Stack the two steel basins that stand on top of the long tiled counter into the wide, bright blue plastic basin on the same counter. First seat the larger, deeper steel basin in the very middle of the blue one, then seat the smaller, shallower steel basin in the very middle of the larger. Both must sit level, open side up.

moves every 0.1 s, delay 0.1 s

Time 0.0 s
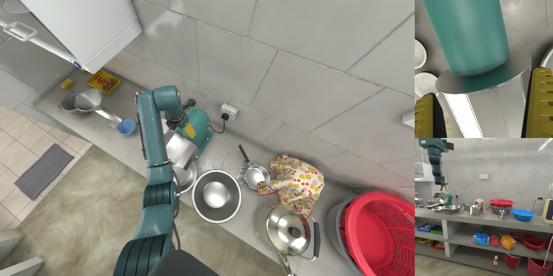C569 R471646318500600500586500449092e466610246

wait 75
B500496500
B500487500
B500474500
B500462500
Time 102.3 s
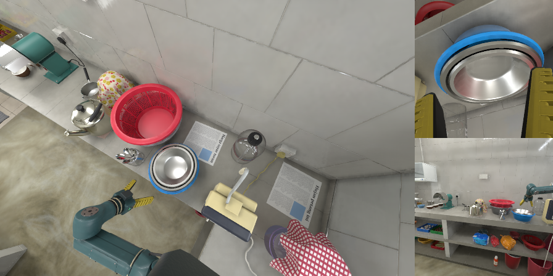C568 R429679254530586540420500560091e477618197

hold
hold
hold
hold
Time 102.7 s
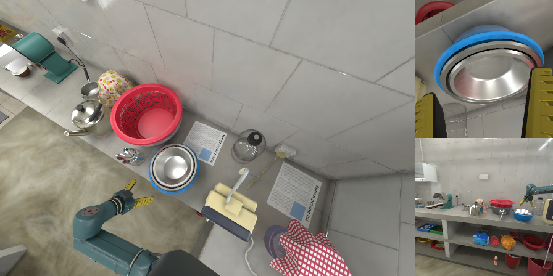C568 R429679254530586540420500560091e477618197

hold
hold
hold
hold
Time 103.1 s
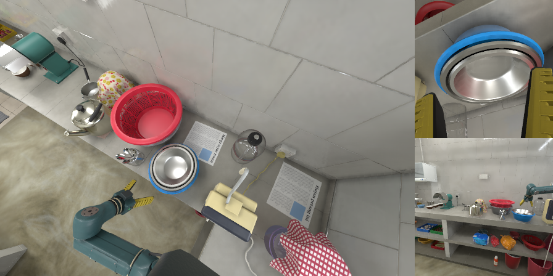C568 R429679254530586540420500560091e477618197

done
